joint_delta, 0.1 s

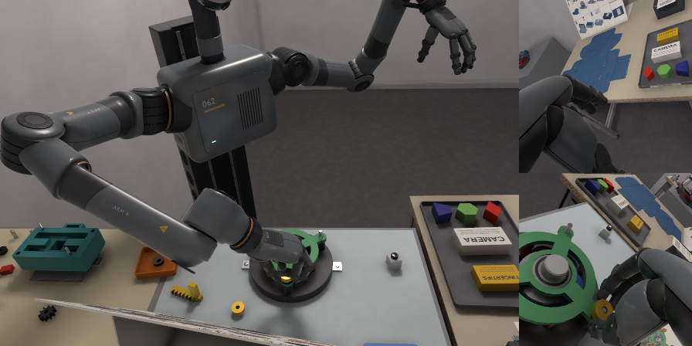R joints 97 80 -111 103 -47 33 134, 535 -139 77, 2 0 -100, 47 88 1, 21, tips 18 28 123, 25 67 124, 6 65 124, -14 43 56. L joints -1 64 56 123 80 -113 11, 370 504 281, 0 0 -100, -100 0 0, 96, tips 17 13 122, 29 -106 123, 6 -107 125, -18 -107 121. Torso joints 588. Base. Camera 935 -371 663, -72 37 -58, 53 84 -12

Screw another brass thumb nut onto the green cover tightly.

R446477555452563583332506t500496500i501505500m500505500r500500500 L500500499500500500500500 B500500500
